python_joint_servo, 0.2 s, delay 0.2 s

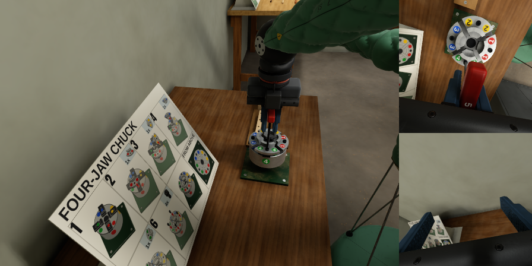R joints 56 76 3 131 -102 82 57, 550 -457 1308, 94 16 -29, 4 -93 -37, 110. L joints 146 20 -130 120 135 -58 147, 581 -6 1000, 0 0 -100, -98 19 0, 15. Torso joints 480. Camera 711 543 1416, 6 -79 -61, -100 -2 -8
right.servo_j([0.974, 1.329, 0.053, 2.279, -1.784, 1.435, 1.003])
right.gripper.move(0.110)
left.servo_j([2.548, 0.341, -2.273, 2.088, 2.350, -1.020, 2.563])
left.gripper.move(0.015)
torso.move(0.480)

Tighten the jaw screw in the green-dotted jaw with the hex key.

right.servo_j([0.977, 1.329, 0.050, 2.279, -1.784, 1.435, 1.003])
left.servo_j([2.543, 0.337, -2.276, 2.092, 2.342, -1.012, 2.568])
left.gripper.move(0.000)
